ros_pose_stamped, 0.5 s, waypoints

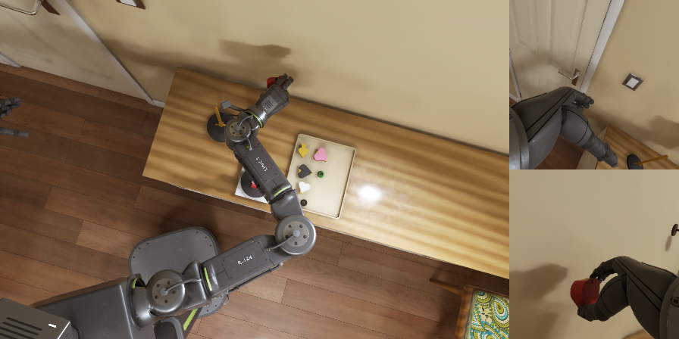R 519 -601 360, 50 -47 -73, 21 -75 63, 45, tips 13 11 105, 20 68 105, 6 68 105, -8 35 47, -18 35 43. L 564 38 490, 2 -85 -53, -97 -15 20, 81, tips 13 10 103, 18 -89 104, 3 -89 105, -11 -90 102, -24 -88 86. Base. Camera 192 -432 1357, 12 -4 -99, -27 -96 1
right_pose: {position: {x: 0.5188, y: -0.6014, z: 0.3605}, orientation: {x: 0.910, y: 0.189, z: 0.213, w: 0.302}}
right_gripper: {position: 0.0451}
right_thumb: {thumb_x: 0.0132, thumb_y: 0.0106, thumb_z: 0.1046}
right_index: {index_x: 0.0203, index_y: 0.0683, index_z: 0.1052}
right_middle: {middle_x: 0.0056, middle_y: 0.0681, middle_z: 0.1050}
right_ring: {ring_x: -0.0080, ring_y: 0.0349, ring_z: 0.0472}
right_little: {little_x: -0.0182, little_y: 0.0347, little_z: 0.0429}
left_pose: {position: {x: 0.5640, y: 0.0379, z: 0.4899}, orientation: {x: 0.694, y: -0.532, z: 0.302, w: 0.379}}
left_gripper: {position: 0.0806}
left_thumb: {thumb_x: 0.0126, thumb_y: 0.0103, thumb_z: 0.1033}
left_index: {index_x: 0.0178, index_y: -0.0890, index_z: 0.1043}
left_middle: {middle_x: 0.0034, middle_y: -0.0895, middle_z: 0.1053}
left_ring: {ring_x: -0.0106, ring_y: -0.0901, ring_z: 0.1021}
left_little: {little_x: -0.0236, little_y: -0.0879, little_z: 0.0857}
base: {forward: 0.0000, left: 0.0000, turn_left: 0.000}

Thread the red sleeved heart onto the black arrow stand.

right_pose: {position: {x: 0.5578, y: -0.5002, z: 0.4083}, orientation: {x: 0.801, y: 0.288, z: 0.309, w: 0.424}}
right_gripper: {position: 0.0303}
right_thumb: {thumb_x: 0.0155, thumb_y: 0.0345, thumb_z: 0.0996}
right_index: {index_x: 0.0189, index_y: 0.0555, index_z: 0.1035}
right_middle: {middle_x: 0.0054, middle_y: 0.0564, middle_z: 0.1021}
right_ring: {ring_x: -0.0081, ring_y: 0.0343, ring_z: 0.0476}
right_little: {little_x: -0.0180, little_y: 0.0349, little_z: 0.0426}
left_pose: {position: {x: 0.5638, y: 0.0379, z: 0.4900}, orientation: {x: 0.694, y: -0.532, z: 0.303, w: 0.379}}
